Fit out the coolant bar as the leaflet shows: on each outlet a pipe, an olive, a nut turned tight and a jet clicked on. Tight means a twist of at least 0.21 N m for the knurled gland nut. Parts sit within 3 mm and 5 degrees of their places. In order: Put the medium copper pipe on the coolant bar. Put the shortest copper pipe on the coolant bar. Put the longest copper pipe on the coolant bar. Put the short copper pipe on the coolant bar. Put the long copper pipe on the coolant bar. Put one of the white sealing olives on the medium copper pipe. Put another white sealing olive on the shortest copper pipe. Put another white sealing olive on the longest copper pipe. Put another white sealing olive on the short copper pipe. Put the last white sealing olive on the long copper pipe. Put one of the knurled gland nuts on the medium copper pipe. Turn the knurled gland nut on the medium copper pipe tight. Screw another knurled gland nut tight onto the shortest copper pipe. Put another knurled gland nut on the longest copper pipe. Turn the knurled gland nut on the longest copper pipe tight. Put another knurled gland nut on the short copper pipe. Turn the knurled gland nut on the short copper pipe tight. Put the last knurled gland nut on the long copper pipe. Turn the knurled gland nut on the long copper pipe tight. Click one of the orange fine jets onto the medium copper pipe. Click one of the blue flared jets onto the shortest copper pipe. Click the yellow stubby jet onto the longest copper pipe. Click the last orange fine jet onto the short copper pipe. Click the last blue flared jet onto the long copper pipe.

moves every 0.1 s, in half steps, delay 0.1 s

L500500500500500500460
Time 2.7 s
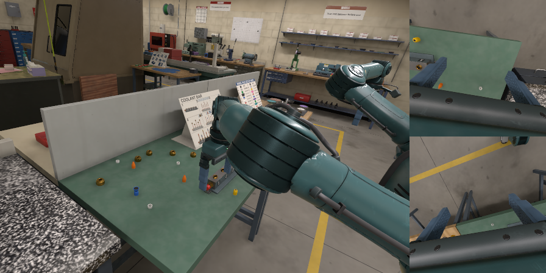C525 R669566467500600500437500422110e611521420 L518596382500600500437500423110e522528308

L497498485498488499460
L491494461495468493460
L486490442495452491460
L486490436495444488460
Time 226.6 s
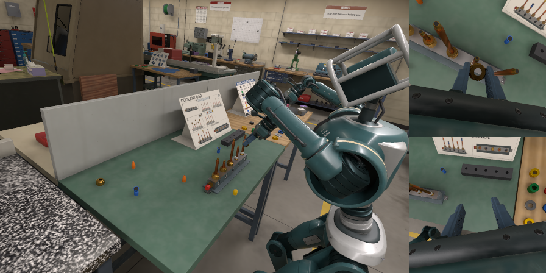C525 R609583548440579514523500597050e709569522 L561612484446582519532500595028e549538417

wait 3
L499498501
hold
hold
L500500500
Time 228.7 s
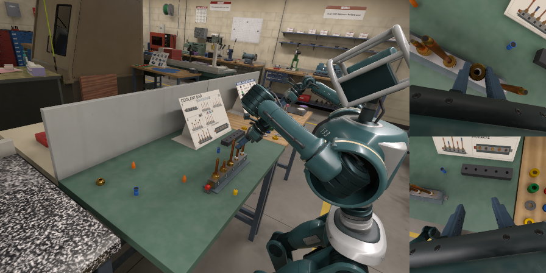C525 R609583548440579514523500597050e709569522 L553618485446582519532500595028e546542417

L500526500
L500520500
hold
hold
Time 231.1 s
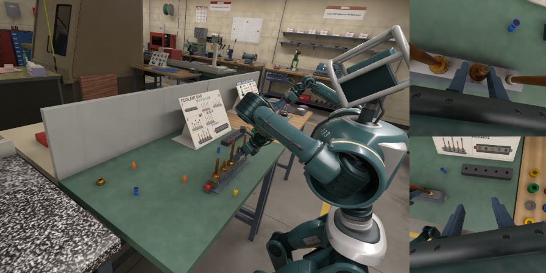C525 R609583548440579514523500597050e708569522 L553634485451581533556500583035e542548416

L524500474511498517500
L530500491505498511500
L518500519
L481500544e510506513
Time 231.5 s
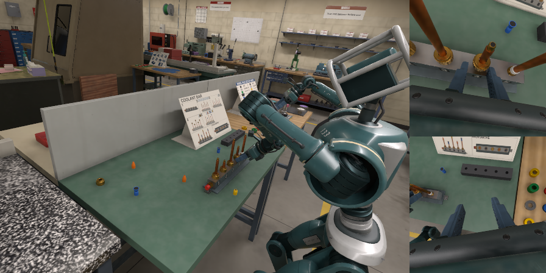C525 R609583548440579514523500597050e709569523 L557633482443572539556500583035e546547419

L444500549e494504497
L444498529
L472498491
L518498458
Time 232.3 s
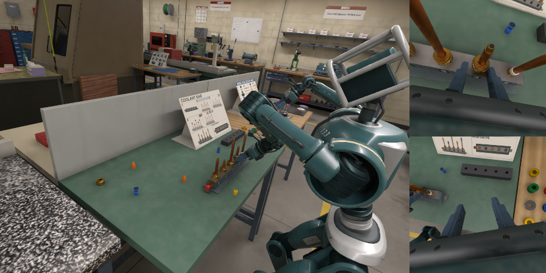C525 R609583548440579514523500597050e709569522 L557633482442572539556500583035e546547419

L443500550e494506497
L444498529e482502484
L472500491e483492480
L519500459
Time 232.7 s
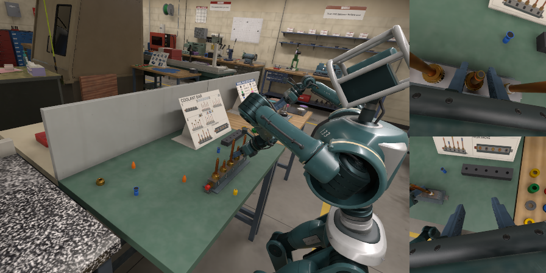C525 R608583548440579514523500597050e708569522 L549633489442572538555500583035e545549419

L556500451
L554500473
L530500510
L484500544
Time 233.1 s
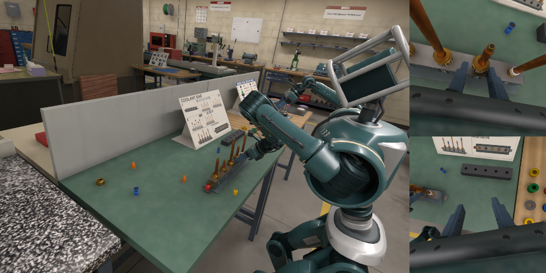C525 R609583548440579514523500597050e709569522 L557633482442572539556500583035e546547419

L444500549e492510497
L443498530e483502486
L470500492e483492480
L518500458
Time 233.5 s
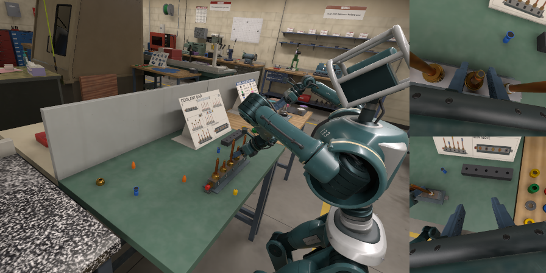C525 R608583548440579514523500597050e708569522 L550633489442572538555500583035e545549419

L556498451
L557500473
L531500509
L482500542
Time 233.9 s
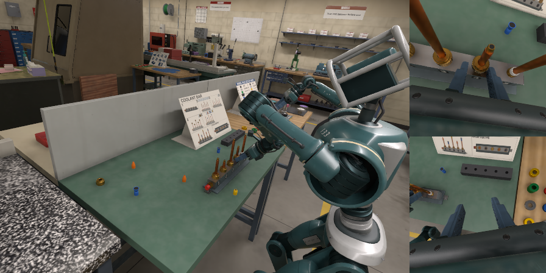C525 R609583548440579514523500597050e709569522 L557633482442572539556500583035e546547419

L441500549e494504497
L443500530e486496486
L472500491500502500500e482496481
L518500458e490492487
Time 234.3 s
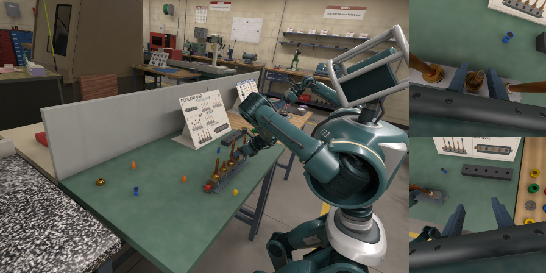C525 R608583548440579514523500597050e708569522 L550634489442572539555500583035e545548419

L556498451e510490504
L556502474e520496517
L530500510e521504522
L482500542e507510510
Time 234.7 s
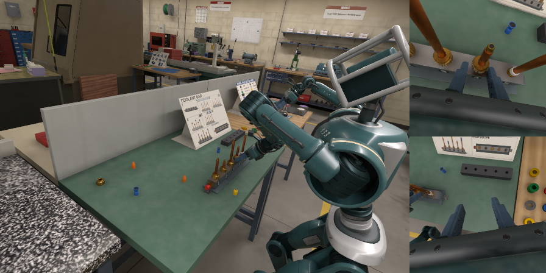C525 R609583548440579514523500597050e709569522 L557633483442572539556500583035e546547420

L444500549e490510496
L444500529
L470500492
L518500458
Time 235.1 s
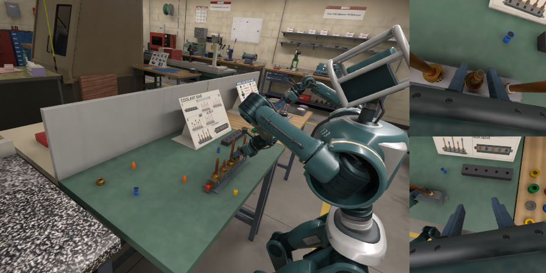C525 R608583548440579514523500597050e709569522 L550633489442572538555501584035e545549419

L556498451
L557500473e522494517
L530500510
L482500542
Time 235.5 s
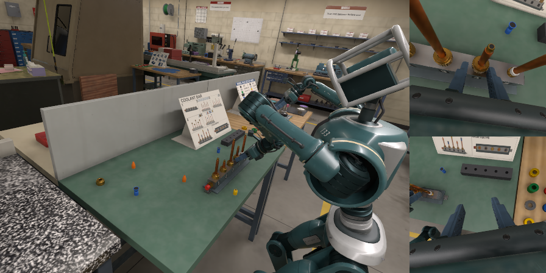C525 R609583548440579514523500597050e709569522 L557633482442572539556500583035e546547420

L443502550
L446502527
L472500491
L518500458e495484489
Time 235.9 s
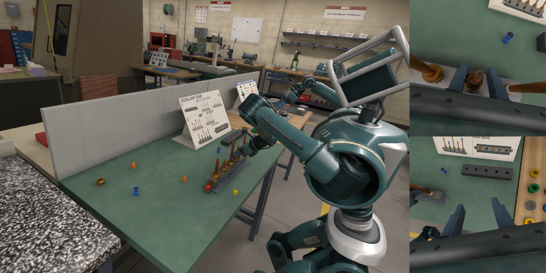C525 R608583548440579514523500597050e708569522 L550633489442572538555500583035e545549419

L556500451e510486504
L557502473e521496519
L530502510e521504522
L482500542e507508510
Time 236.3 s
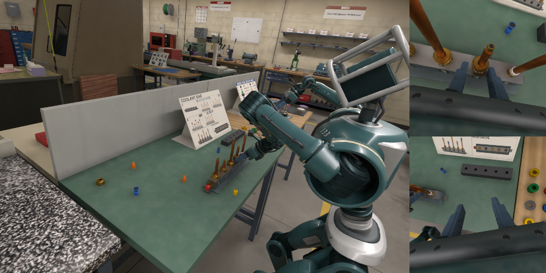C525 R609583548440579514523500597050e709569522 L557633483442572539556500583035e546547419

L444500549e490510496
L446502527
L470502492
L518500458
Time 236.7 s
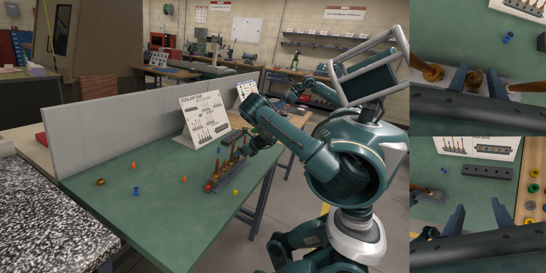C525 R608583548440579514523500597050e709569522 L550633489442572538555501584035e545549419

L556498451
L557502473e524494519
L537502506
L501498530
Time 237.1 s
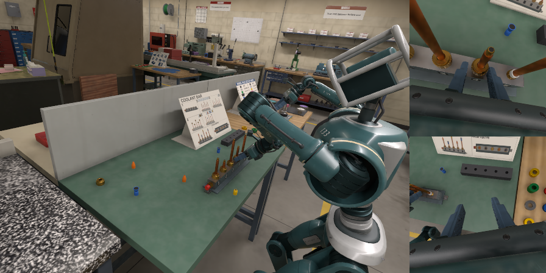C525 R609583548440579514523500597050e709569522 L557634483442572539556500583035e546548419

L470500532500498500500
L473504518501486499500
L486512500501474499500e498526510
L500506492501480499500
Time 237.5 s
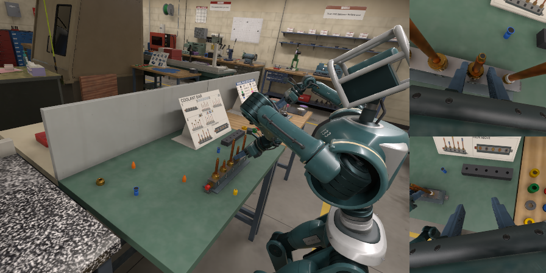C525 R609583547440579514523500597050e709569522 L554633486439572535551501586036e547549421

hold
hold
hold
L500500500500500500465
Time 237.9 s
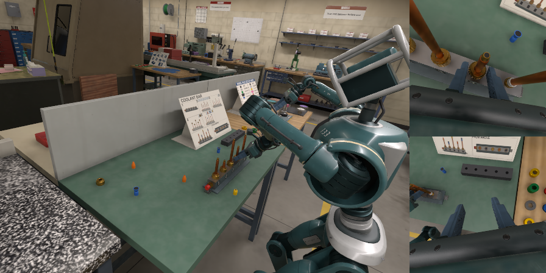C525 R609583548440579514523500597050e709569522 L554634485437572530543500590035e547551422

L500500500
hold
hold
L500500500500502500500
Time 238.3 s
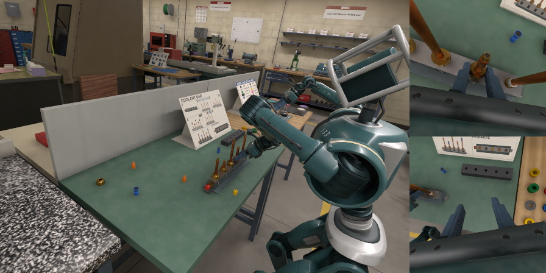C525 R609583548440579514523500597050e709569522 L554634485437572529543500590029e547551422

L499500501500516500500
L499500501500532500500
L499500501500540500500
L501500501500540500500
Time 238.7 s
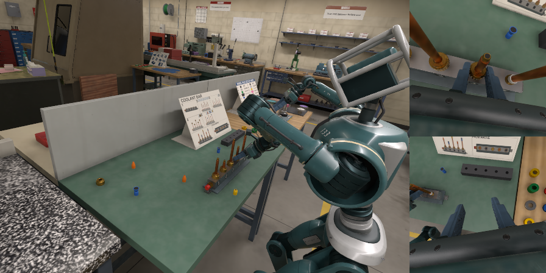C525 R609583548440579514523500597050e709569522 L554634485442572539555500583029e545550420

L503500500499526501500
hold
hold
L501500499497518500500
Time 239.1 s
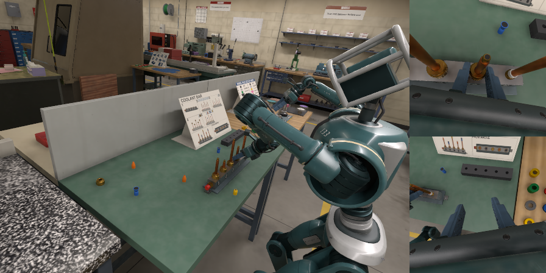C525 R609583548440579514523500597050e709569522 L554634486448572546566500575029e541549415

L501500499497532500500
L501500499500526500500e488488479
hold
hold
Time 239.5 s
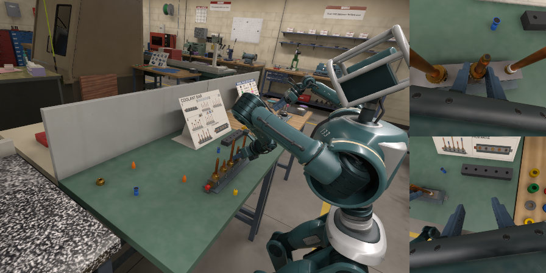C525 R609583548440579514523500597050e709569522 L554634486456572554577500564029e539547412

hold
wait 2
L501500499499500501521
hold
hold
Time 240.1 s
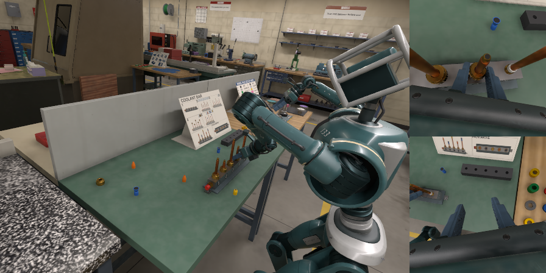C525 R609583548440579514523500597050e709569522 L554634485456572554577500564034e539547412

hold
hold
hold
L506486492
L519462476
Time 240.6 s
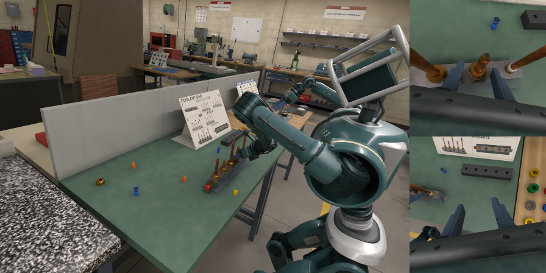C525 R609583548440579514523500597050e709569522 L554634485455572553577500564050e539547412

L526432469499498499500
L520406475499494499500e512434463
L509392483499492499500e516428456
L497388489500490500500e515432452
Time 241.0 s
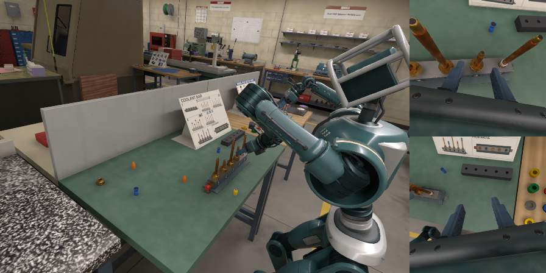C525 R609583548440579514523500597050e709569522 L558621480455572552576500565050e540538407

L480392488500490500500e507442444
L459400481499488499500e497456433
L434424469499488499500e484474423
L413458459499488499500e473492423
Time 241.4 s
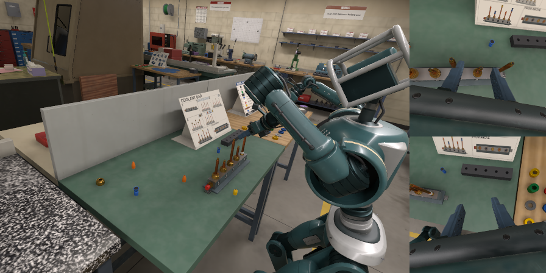C525 R609583548440579514523500597050e709569522 L554598477451573548571500571050e542525395

L400492455499488499500e466510427
L397516455500486500500e464522437
L399532453500486500500e467530443
L400538452499486499500e468532447
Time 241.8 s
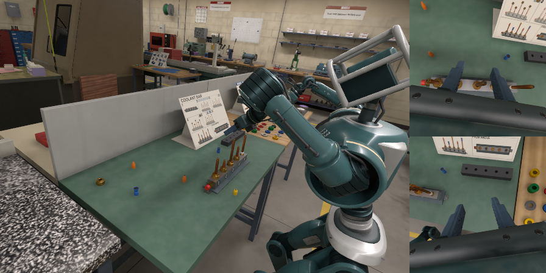C525 R609583548440579514523500597050e709569522 L535594468448573543564500577050e536526379

L400540452499486499500e472534451
L399542453499486499500e475534454
L400542455500486500500e479534459
L402538453500486500500e481538460
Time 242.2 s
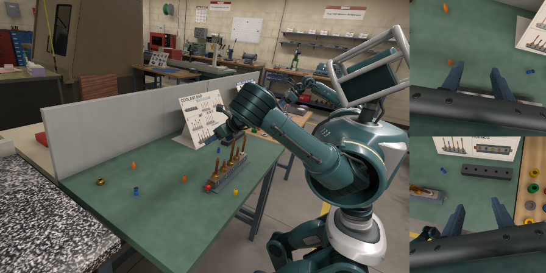C525 R609583548440579514523500597050e709569522 L514603458445574537556500583050e530534368

L402538453499486499500e475554457
L402540453499486499500
L402540453500486500500e482554464
L402540453500486500500e485554470
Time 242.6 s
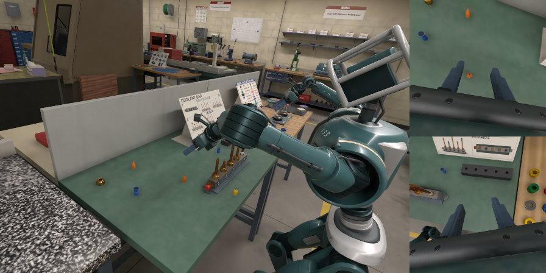C525 R609583548440579514523500597050e709569522 L493611448442575531547500588050e525544359

L403540452499486499500
L402540453499486499500
L402538453500488500500
L402538453500488500500e492542494
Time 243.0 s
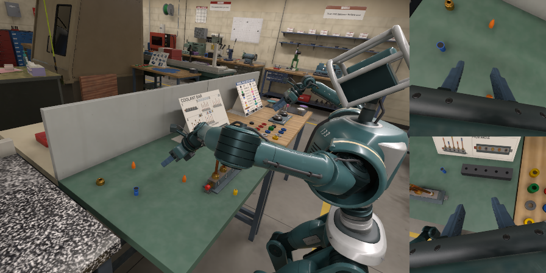C525 R609583548440579514523500597050e709569522 L472620437440576525538500592050e523553354

L403540452500488500500e492542500
L405540453500488500500
L403538455500490500500
L403538457500490500500
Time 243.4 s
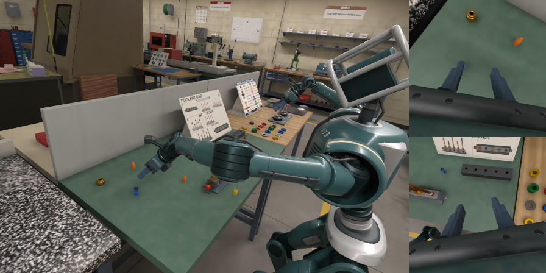C525 R609583548440579514523500597050e709569522 L451628427438576519530500595050e521561354

L412534460500492500500
L430528468500494500500
L452518479500496500500
hold
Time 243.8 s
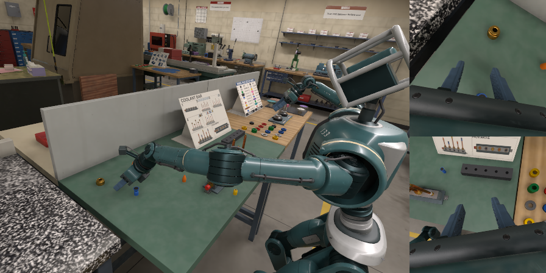C525 R609583548440579514523500597050e709569522 L433636418438577515524500597050e519569361

L496500501
hold
hold
B505500500
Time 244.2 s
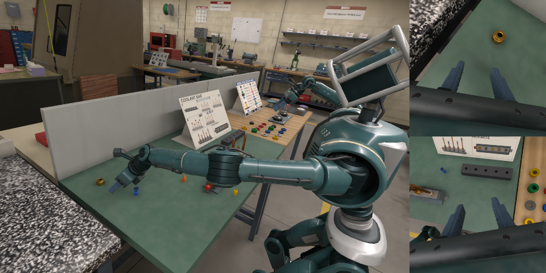C525 R609583548440579514523500597050e709569522 L430637417437577515523500597050e519571362

B517500500
B533500500
B544500500
B545500499
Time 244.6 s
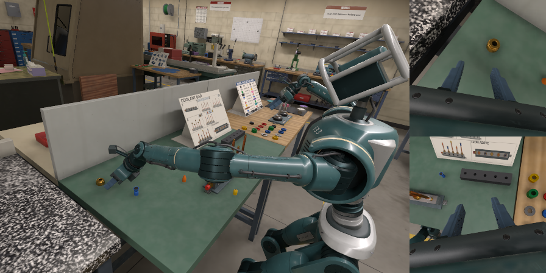C525 R601583553440579514523500597050e703569526 L423636422437576515523500597050e514571366

B536500499
B519500500
hold
hold
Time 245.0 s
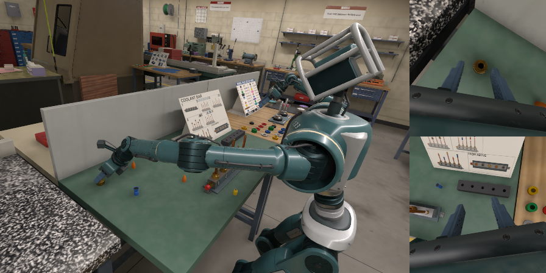C525 R590583560440579514523500597050e690569534 L411637430438577515523501597050e501571375

hold
hold
hold
hold
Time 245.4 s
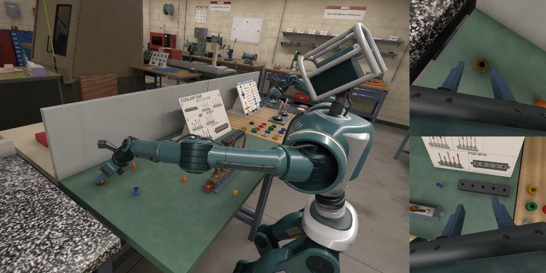C525 R591583560440579514523500597050e691569534 L412637429437577515523500597050e502571374

L491518511
L480536522
L477546522
L479538512
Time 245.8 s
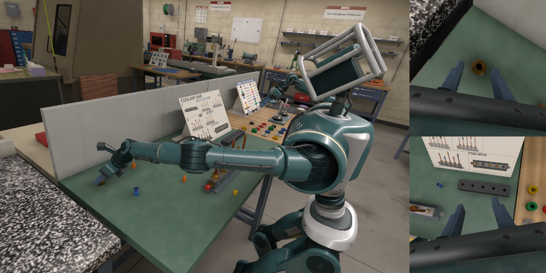C525 R591583560440579514523500597050e691569534 L410641432438577515523500597050e501574379

L489522505
L496508501
hold
L500500500500502500500
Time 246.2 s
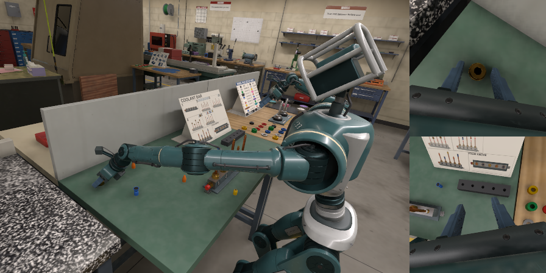C525 R591583560440579514523500597050e691569534 L407646433437577515523500597050e502580385

hold
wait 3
L501502499
L503502497
hold
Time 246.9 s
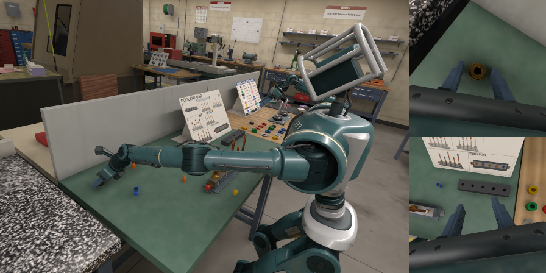C525 R591583560440579514523500597050e691569534 L408646433438577515524500597050e502580385

hold
hold
L500500500500500500460
L500500500500500500460
L500500500500500500460
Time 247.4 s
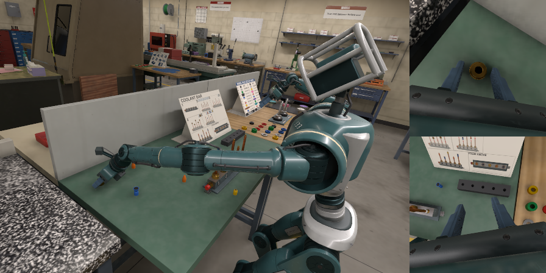C525 R591583560440579514523500597050e691569534 L408646433438577515524500597050e502580384

L500500500500500500460
hold
hold
L507486504
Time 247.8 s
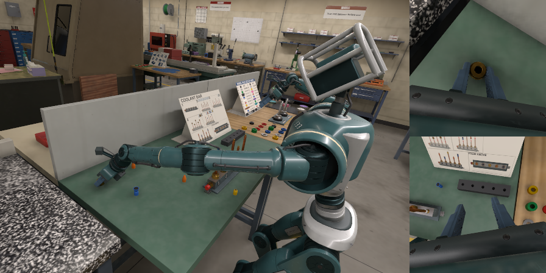C525 R591583560440579514523500597050e691569534 L408646433438577515524500597028e502580384

L522462512
L546448525500502500500
L576454538500506500500
L594466548501510499500
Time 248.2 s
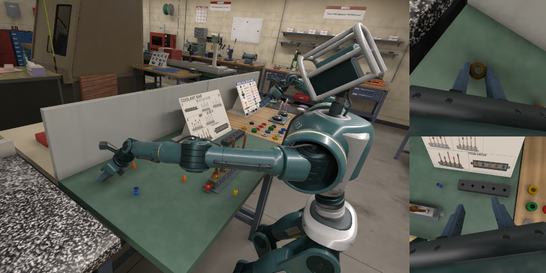C525 R591583560440579514523500597050e691569534 L413639435437576516525500597028e501573380

L598472552501510499500
L598474552500510500500e504462485
L598474552500512500500
L601474552500512500500
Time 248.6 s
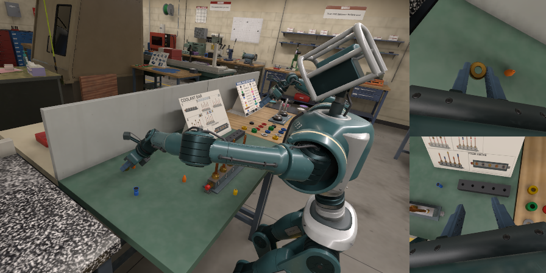C525 R591583560440579514523500597050e691569534 L433633446439576520531500595028e502564373

L601474552500512500500
L600474554499512499500e504472513
L598474552500512497500
L600474554501510499500
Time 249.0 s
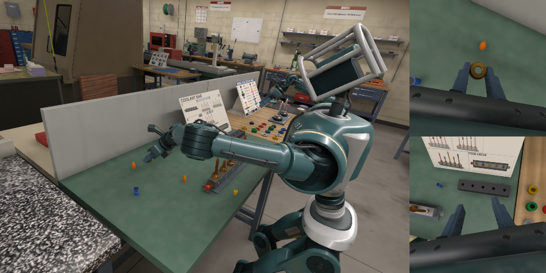C525 R591583560440579514523500597050e691569534 L454627456440576525539500592028e503559373

L598474552500510500500
L588476548500508500500e505478537
L572482536500506500500e507478533
L549488525500504500500
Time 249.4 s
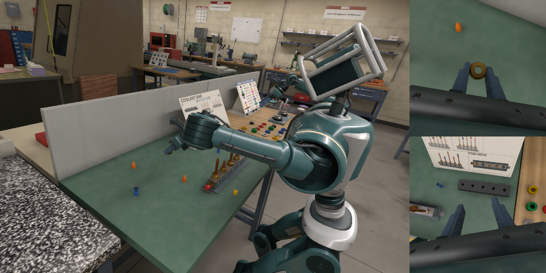C525 R591583560440579514523500597050e691569534 L474622467443576530546500589028e503554380

L522496512
hold
L499500499
hold
